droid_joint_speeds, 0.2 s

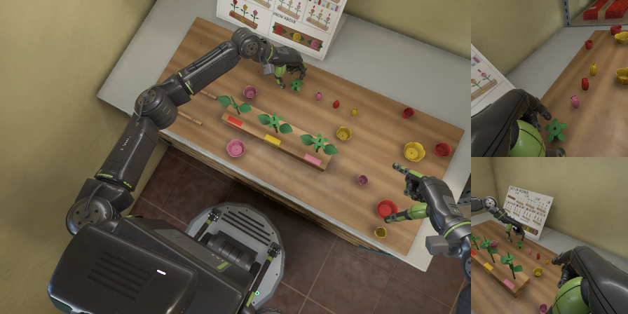R joints 83 88 -65 107 122 -62 9, 419 -318 277, -9 53 -84, 95 30 8, 72, tips 15 -12 123, 16 105 124, 6 44 74, -10 40 66, -22 39 60. L joints 73 15 -68 46 91 -57 -9, 647 38 72, -21 -27 -94, -81 59 1, 30, tips 15 -15 124, 15 -78 126, 6 -43 75, -10 -40 66, -21 -39 60. Torso joints 380. Base. Camera 232 -142 1017, 12 22 -97, 49 -86 -14

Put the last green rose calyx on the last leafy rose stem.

[0.00, 0.00, 0.00, 0.00, 0.00, 0.00, 0.00, 0.25, 0.000, 0.000, 0.000, 0.000, 0.000, 0.000, 0.000, 0.000, 0.000, 0.000, 0.000, 0.000, 0.000, 0.000, 0.000, 0.00, -0.12, 0.02, -0.20, 0.01, 0.02, -0.10, 0.69, 0.000, 0.000, 0.000, 0.000, 0.000, 0.000, 0.000, 0.000, 0.000, 0.000, 0.000, 0.000, 0.000, 0.000, 0.000, 0.000, 0.000, 0.000, 0.00]
